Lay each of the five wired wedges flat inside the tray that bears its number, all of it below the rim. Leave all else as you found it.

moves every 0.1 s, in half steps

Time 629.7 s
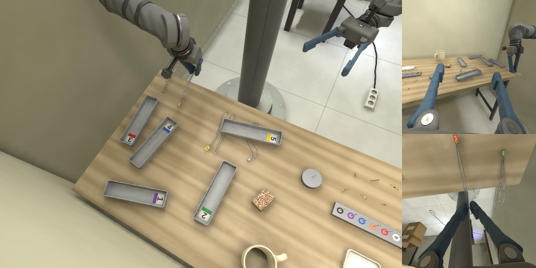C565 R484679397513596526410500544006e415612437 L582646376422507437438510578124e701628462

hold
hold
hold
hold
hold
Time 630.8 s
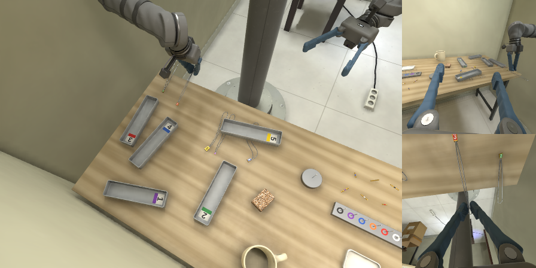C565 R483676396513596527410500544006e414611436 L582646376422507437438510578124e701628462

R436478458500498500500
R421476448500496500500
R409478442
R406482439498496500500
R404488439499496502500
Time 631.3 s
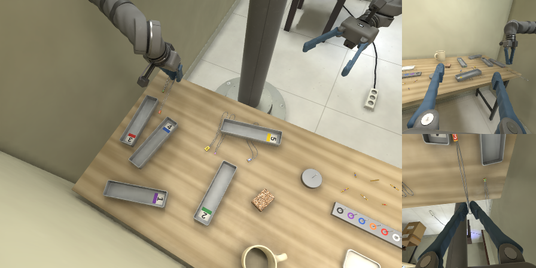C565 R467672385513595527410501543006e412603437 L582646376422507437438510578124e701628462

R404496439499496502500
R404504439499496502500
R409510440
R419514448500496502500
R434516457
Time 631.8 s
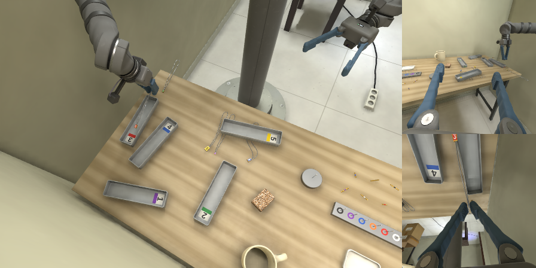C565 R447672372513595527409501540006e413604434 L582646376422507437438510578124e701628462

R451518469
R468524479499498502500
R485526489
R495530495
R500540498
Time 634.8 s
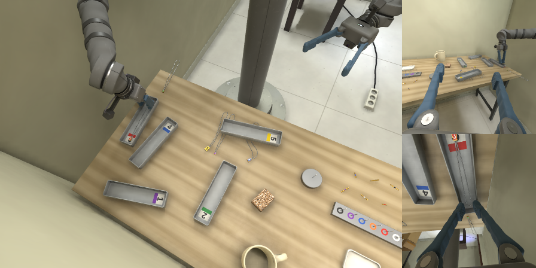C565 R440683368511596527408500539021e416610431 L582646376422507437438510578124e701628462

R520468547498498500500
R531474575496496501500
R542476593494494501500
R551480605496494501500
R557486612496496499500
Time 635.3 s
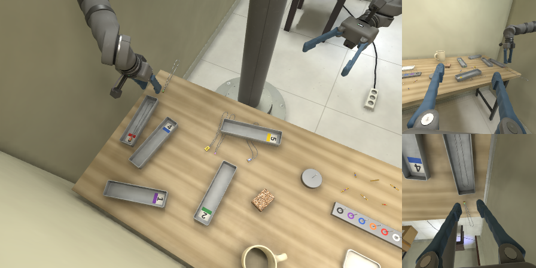C565 R446678383508597524407499536040e411588440 L582646376422507437438510578124e701628462

R555496614498496499500
R552504617496498499500
R552512615496496499500
R551516611496496499500
R545518598496496499500
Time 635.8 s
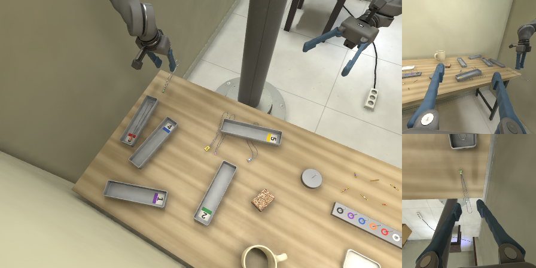C565 R458679407507598521406499533040e413563445 L582646376422507437438510578124e701628462

R536518580
R527514557498498499500
R517510537
R509506520
hold
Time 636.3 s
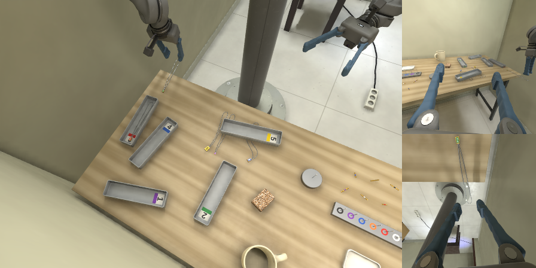C565 R464681419507598519405500531040e414560447 L582646376422507437438510578124e701628462

hold
hold
R502520500500508500500
R504542499500514500500
R504558499500514500500
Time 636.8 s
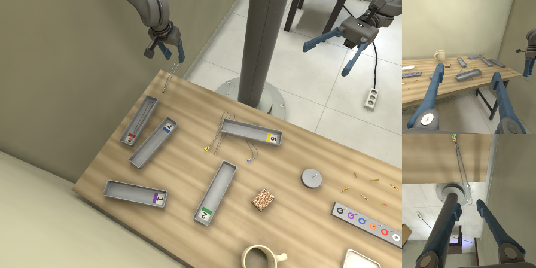C565 R464684419508598519406500535040e413563446 L582646376422507437438510578124e701628462

R501560498
R502550500
R500536500
R500520500
hold
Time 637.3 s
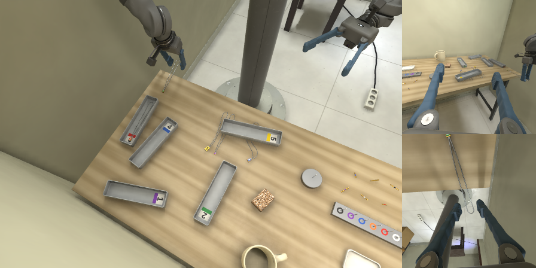C565 R464694419508598519407500538040e411572444 L582646376422507437438510578124e701628462

hold
R500500500500502500460
hold
hold
hold
hold
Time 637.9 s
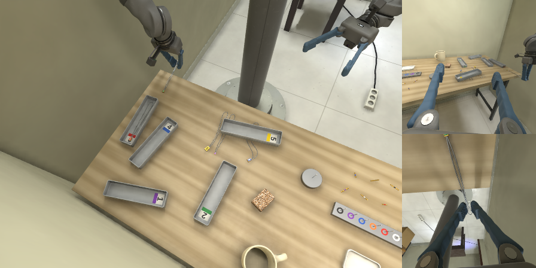C565 R464694419508598519408500539007e411573444 L582646376422507437438510578124e701628462

hold
hold
hold
hold
R500482500
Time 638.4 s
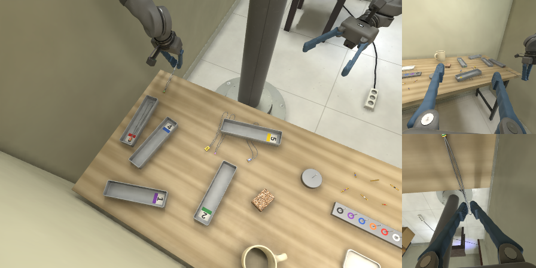C565 R464694419508598519408500539007e411573444 L582646376422507437438510578124e701628462

R500462498
R495434489
R492420477
R488420470
R488434468
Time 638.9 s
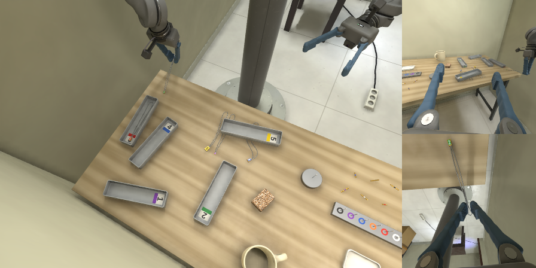C565 R463682416508598519408500539007e414561447 L582646376422507437438510578124e701628462

R490460478
hold
hold
R500498500
hold
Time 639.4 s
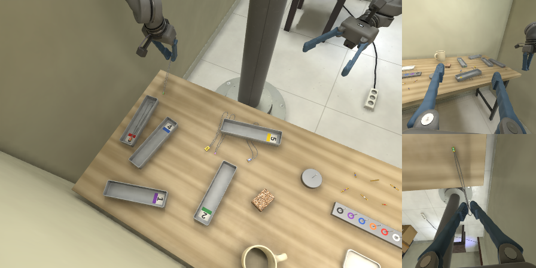C565 R462677413508598519408500539007e415558448 L582646376422507437438510578124e701628462

hold
hold
hold
R502526508
R504552516
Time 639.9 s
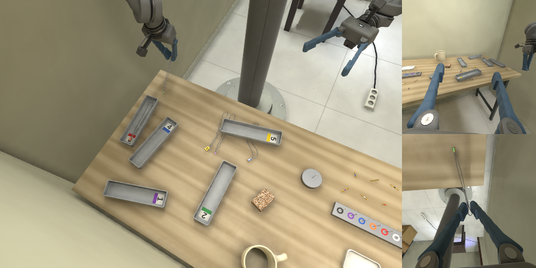C565 R462677414508598519408500539007e415558448 L582646376422507437438510578124e701628462

R505578521
R505584519
R505570513
R504550507
R501528504
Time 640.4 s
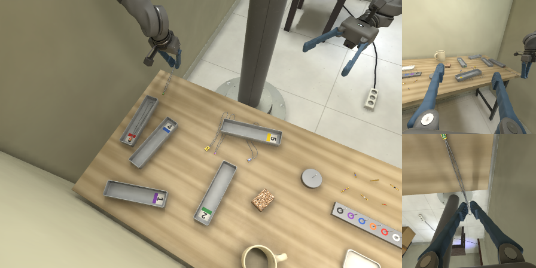C565 R463692417509598519408500539007e412571444 L582646376422507437438510578124e701628462

R500514502500498502521
R500506500
R500502500500500500500
hold
hold
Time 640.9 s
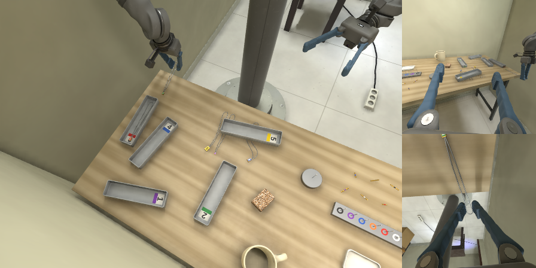C565 R463694417508598519408500538017e411573444 L582646376422507437438510578124e701628462

hold
hold
hold
hold
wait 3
R497500486500492500500
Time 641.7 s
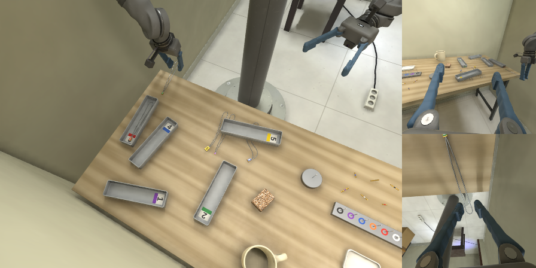C565 R463694417508598519408500539028e411573444 L582646376422507437438510578124e701628462

R494500477500486500472
R494500477500486500500
hold
hold
hold
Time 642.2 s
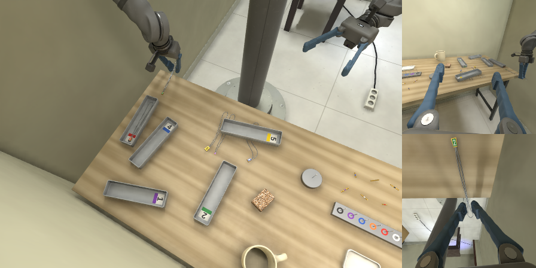C565 R462694414507598520405500532003e411575443 L582646376422507437438510578124e701628462

hold
hold
hold
hold
hold
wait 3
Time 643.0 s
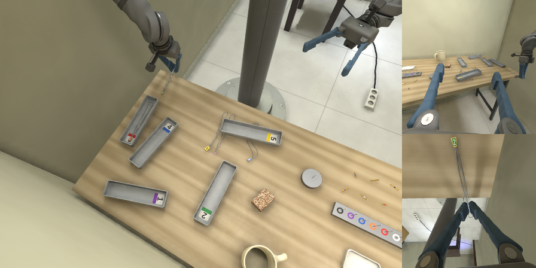C565 R462694414507598520405500532002e411575443 L582646376422507437438510578124e701628462

R500484500
R500462498
R497436488
R492420477
R490420468
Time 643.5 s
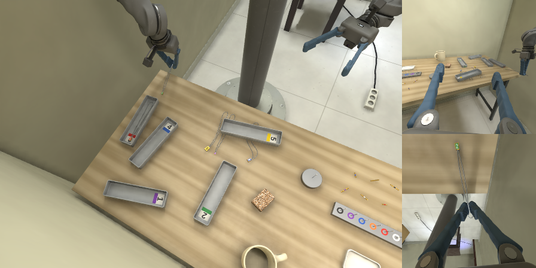C565 R462685412506598519405500532002e412567444 L582646376422507437438510578124e701628462

R490434468
R492460477
R495482487
hold
hold
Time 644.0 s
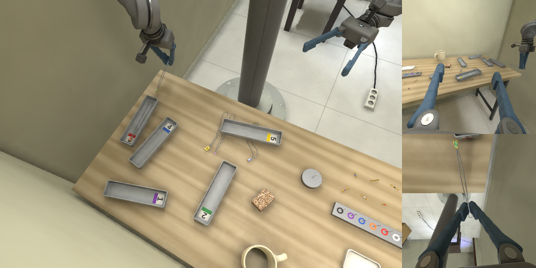C565 R460677408507598520405500532002e414562446 L582646376422507437438510578124e701628462

R500500500
hold
hold
hold
R511498477499502496500
R523498453498504490500
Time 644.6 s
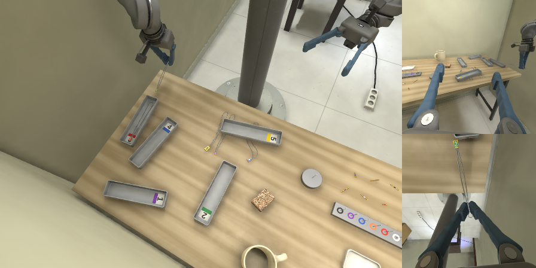C565 R460676407507598519405501532002e413562446 L582646376422507437438510578124e701628462

R538496420494508483500
R546496402493510479500
R551494390492512477500
R549494385495512479500
R547494383495512481500
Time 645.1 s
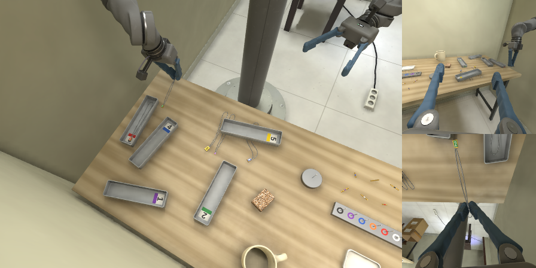C565 R469675387522596515409515538002e411582441 L582646376422507437438510578124e701628462

R543494382496512484500e518676456
R538494381497510488500
R536494380500508492500
R536494380500506494500
R531494379503504497500
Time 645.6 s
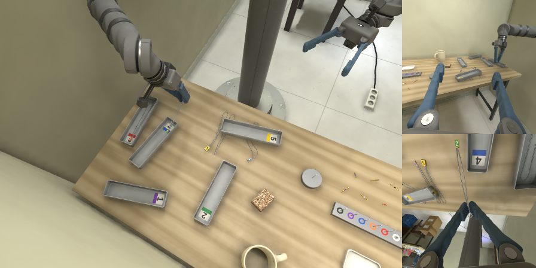C565 R478674362533594513414524545002e418614428 L582646376422507437438510578124e701628462

R529494379
R525494378505502505500
R526496380504500507500
R526496380505500511500
R530498381505500513500
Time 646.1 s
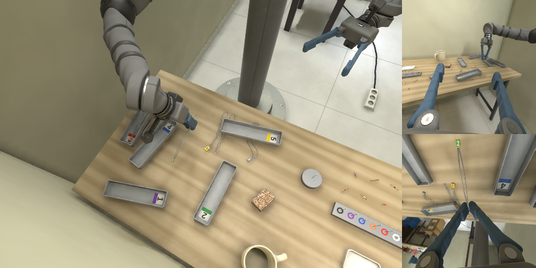C565 R484673337532593517414521546002e435620404 L582646376422507437438510578124e701628462

R534500382504500517500
R544504386503500520500
R553508390501498520500
R563510398497500521500
R571514406495500522500e647454422
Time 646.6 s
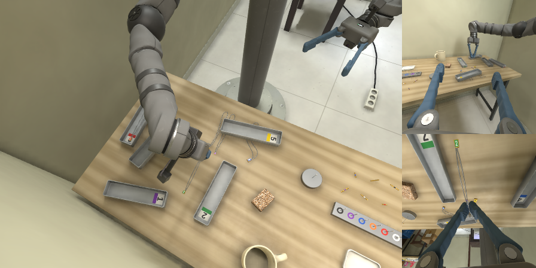C565 R494674313521596521412509546002e461612381 L582646376422507437438510578124e701628462

R569514421493500520500e637456439
R559514438494500518500
R543516456493502512500
R528526470494502508500
R515542484
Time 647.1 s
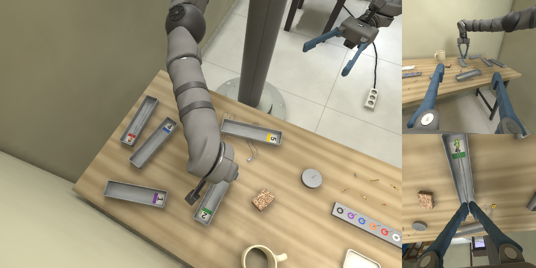C565 R506677300510598517412501547002e486606371 L582646376422507437438510578124e701628462

R504554493499500502500
R500550498
R500534498
R500518500
hold
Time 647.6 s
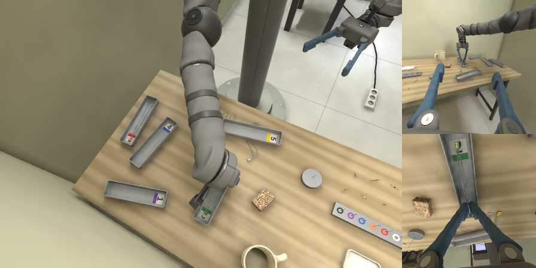C565 R507685299509598517412500547002e495608371 L582646376422507437438510578124e701628462

hold
hold
hold
hold
hold
R500512500e538494497
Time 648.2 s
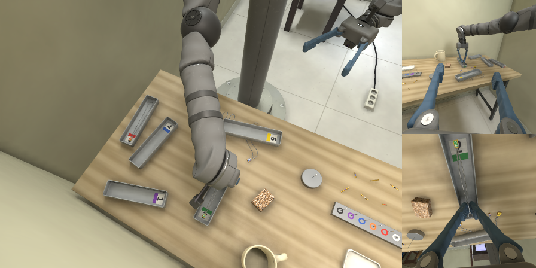C565 R506686300509598517412500547002e494608371 L582646376422507437438510578124e701628462

R500522500e565490496
R500524502e564492498
R500516502499500502510
R498508500499500502507
hold
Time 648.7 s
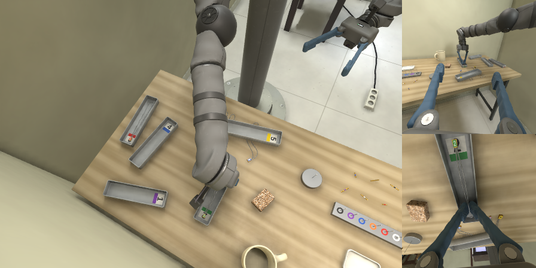C565 R506689300509598517412500547002e504607370 L582646376422507437438510578124e701628462

R500502500500500500500
hold
hold
R500498498
R501484496e473502501
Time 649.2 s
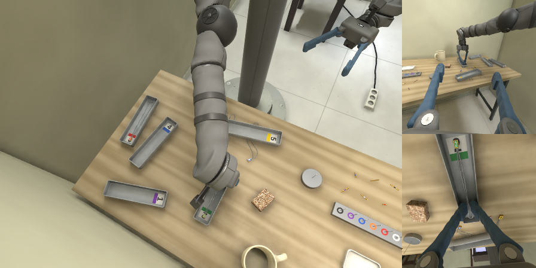C565 R506689300509598517412500547009e504607370 L582646376422507437438510578124e701628462

R499472496500500500512e442504500
R500474498
hold
R500496502
hold
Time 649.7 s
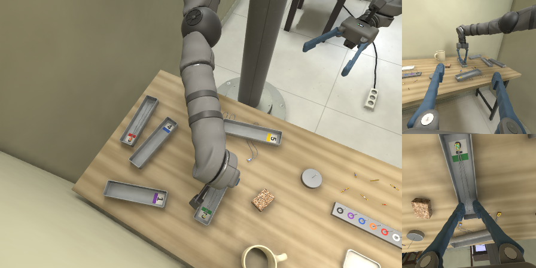C565 R506686299509598517412500547021e495608371 L582646376422507437438510578124e701628462

hold
hold
hold
hold
L487504491502506493500
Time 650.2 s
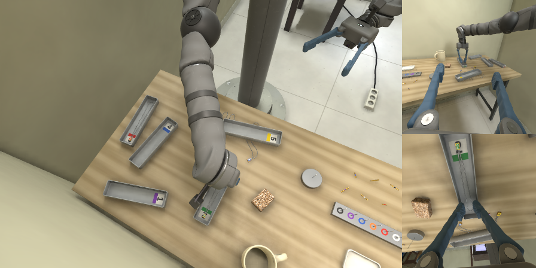C565 R506686299509598517412500547021e494608371 L582646376422507437438510578124e701628462

L473508484505510486460
L462510472505516478460
L458514471508518473460
L457516469507520471460
L454520466509520469470
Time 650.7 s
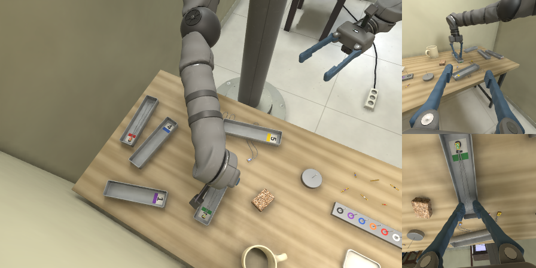C565 R506686299509598517412500547021e494608371 L573649370418522447450515585084e700614442

L450522465510522467500
L447524460511524462500
L444526458511526462500e405338361
L446528456511526460500e385338372
L446530458511526460500e369350389
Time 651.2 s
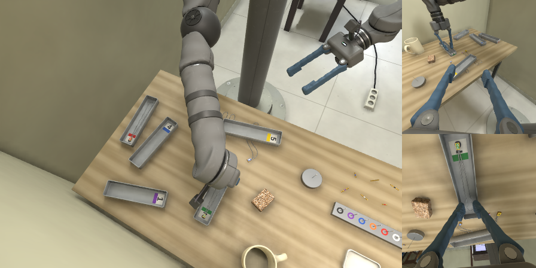C565 R506686299509598517412500547021e494608371 L562654362418546465471519594071e685586414

L446530458511526460500
L444532458511526460500
L442536459511524460500e355422431
L442540459509524461500e360450442
L444544458509524461500e368480449
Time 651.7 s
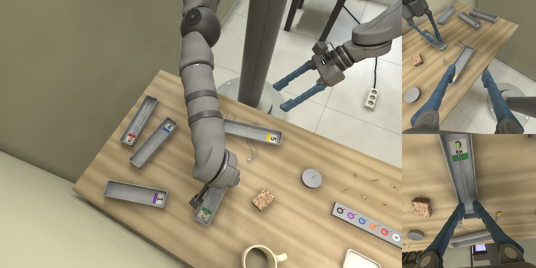C565 R506686299509598517412500547021e494608371 L550662353430569484494517598071e657567397

L444544456509526463500e375506455
L442546459511526462500e381530460
L442548459509524463500e382550464
L444550458509524463500e381568468
L447548460508524465500e379580477
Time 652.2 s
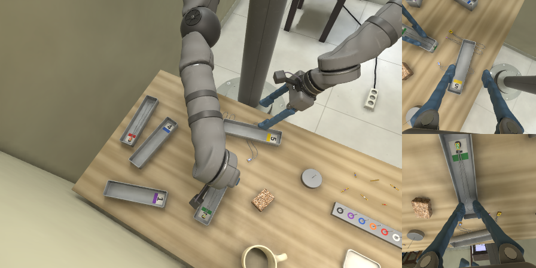C565 R506686299509598517412500547021e494608371 L538672344450587502517508598071e631574388

L454544464508522467500e385582486
L462536470506518474500e398572495
L474526480503512481500e424556501
L484516487501506487500e451536502
L492508494
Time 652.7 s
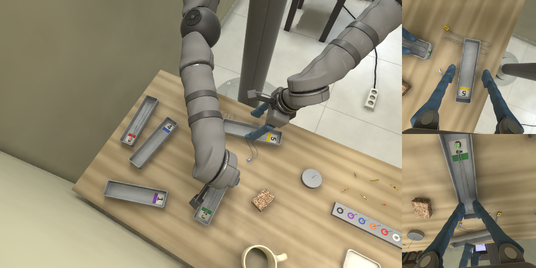C565 R506686299509598517412500547021e494608371 L531678339465593510528500596071e611589386

L497504497
hold
hold
hold
L500502500
L500520500
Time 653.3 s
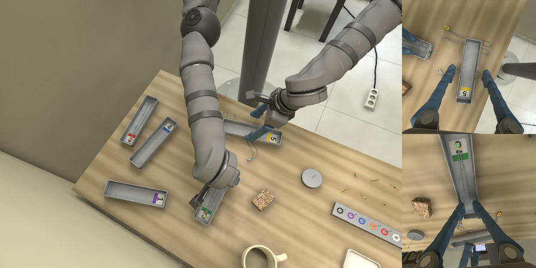C565 R506686299509598517412500547021e494608371 L531679338466593510528500596071e610589386

L500540500e499544502
L500554500e499560502
L500552500e499562504
L500538500e499546504
L500524500e501530504
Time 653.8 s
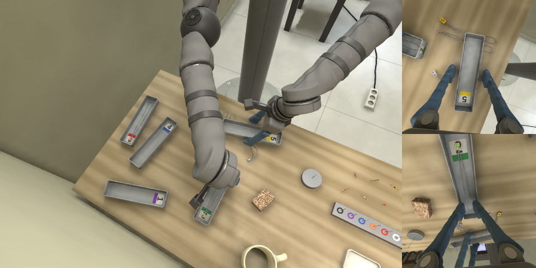C565 R506686299509598517412500547021e494608371 L531688338466593510528500596071e610600387

hold
hold
hold
L500500500500500500469
hold
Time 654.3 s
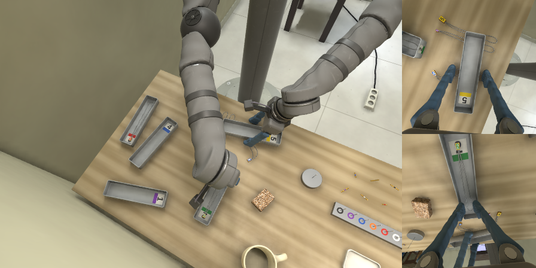C565 R506686299509598517412500547021e494608371 L531689338466593510528500596070e610601387

hold
hold
hold
hold
hold
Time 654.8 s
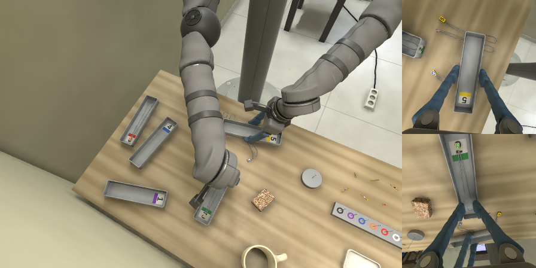C565 R506686299509598517412500547021e494608371 L531689338466593510528500596049e610601387

hold
hold
L500488500
L502476500
L519468493500502500500
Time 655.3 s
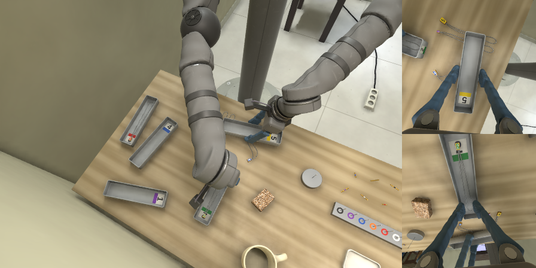C565 R506686299509598517412500547021e494608371 L531687338466593510528500596049e610600387

L540470488500506500500
L571482478500508500500
L594490470500510500500
L607498465502512500500
L613500464502512500500
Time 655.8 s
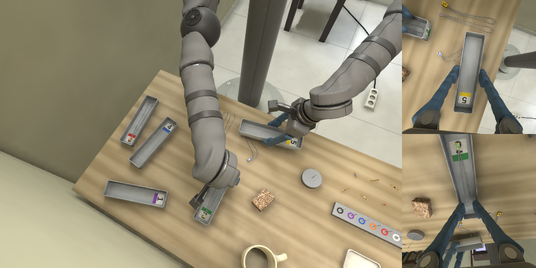C565 R506686299509598517412500547021e494608371 L548684333466593512534500594049e620599386

L613502464502512500500
L615502465500512500500
L614500463500512500500
L611502464500512500500
L596506470500510500500
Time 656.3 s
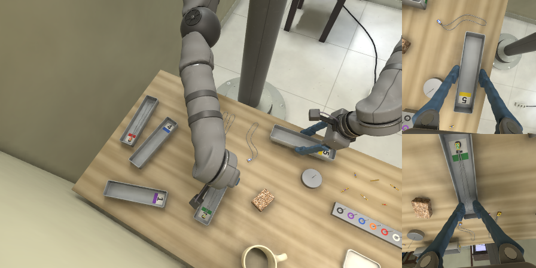C565 R506686299509598517412500547021e494608371 L572684325467593515543500591049e629602387

L573514478500508500500e505526505
L544520487e497528505
L521528493500502498500e489530505
L506526499
L500520500
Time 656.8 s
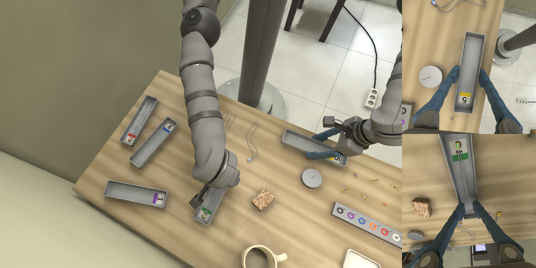C565 R506686299509598517412500547021e494608371 L580688323468593516545500589049e629607388

hold
hold
hold
R500484500 L500500500
R498470500500500502497
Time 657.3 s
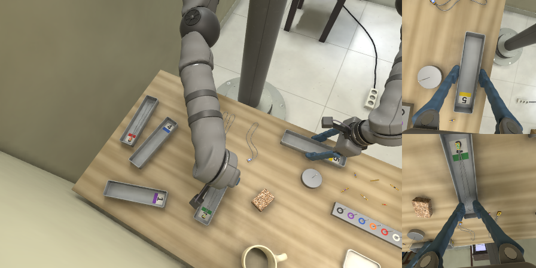C565 R507684299509598517412500547021e494608371 L579689323468593516545500589049e629608388

R489464499496504507500
R482472502491508515500
R485480514485510522500
R493486531480510526500
R516492554477506524500e393510533
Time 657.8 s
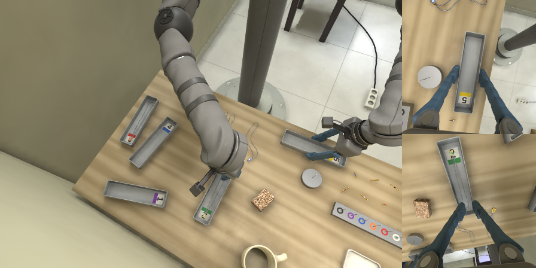C565 R504679302496600507415493552018e477609374 L580689323468593516545500589049e629608388

R538496579478498518500e402506535
R552502600476492512500e406498538
R550506615475488508500e412504543
R535506621471488507500e412496545
R519506625467488508500e415490546
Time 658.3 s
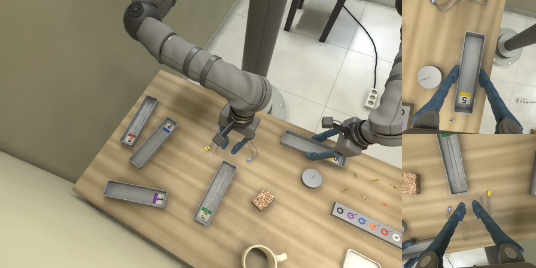C565 R513679324486598485413495549018e457610382 L579689323468593516545500589049e629608388

R504506616467488508500e426474541
R494506600469490508500e442466531
R492504574477492506500e462464520
R492504551484496504500e478472510
R497502528e489482505
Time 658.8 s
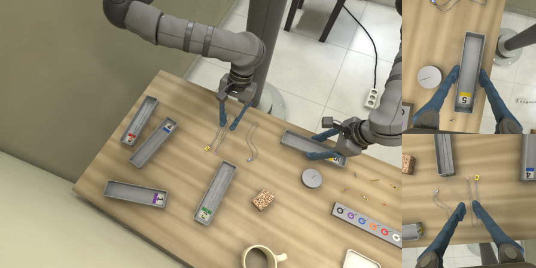C565 R512680341483592465410500544018e445604389 L579689323468593516545500589049e629608388

R497500513
R499500504500500500500
R500500500
hold
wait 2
R500504500
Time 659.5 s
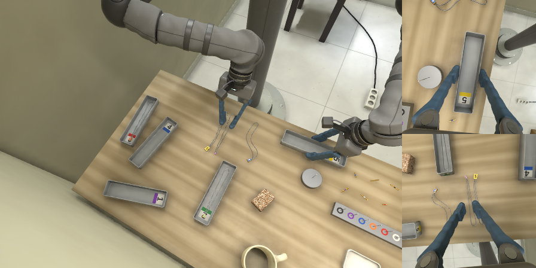C565 R511680342483592465410500544018e444603389 L580689323468593516545500589049e629608388

R500522502
R500542502
R500554502
R500552502e510518498
R500538500e509504494
